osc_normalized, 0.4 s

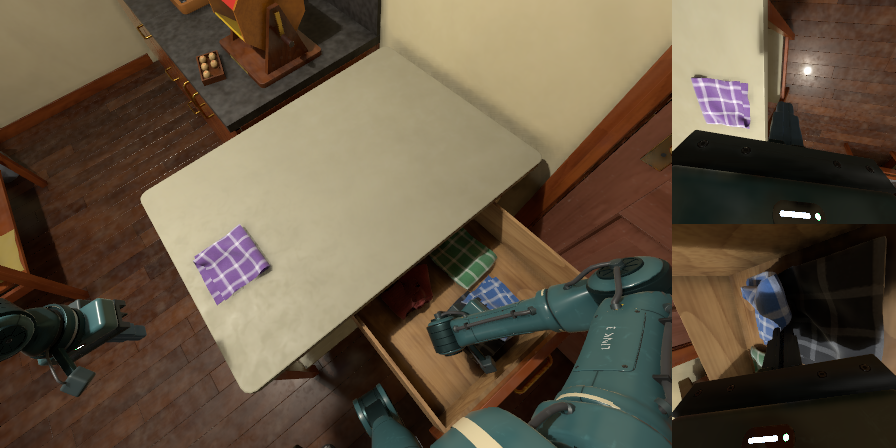R 160 -482 691, -10 -67 -73, -17 74 -65, 3. L 490 124 957, 0 -17 -99, 10 98 -17, 0. Base. Camera 209 -175 1505, 41 -17 -90, -56 -83 -9

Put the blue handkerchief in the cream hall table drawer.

[0.006, 0.002, -0.026, 0.056, 0.028, -0.011, 0.68, 0.000, 0.000, 0.000, 0.000, 0.000, 0.000, 1.00, 0.000, 0.000, 0.000]
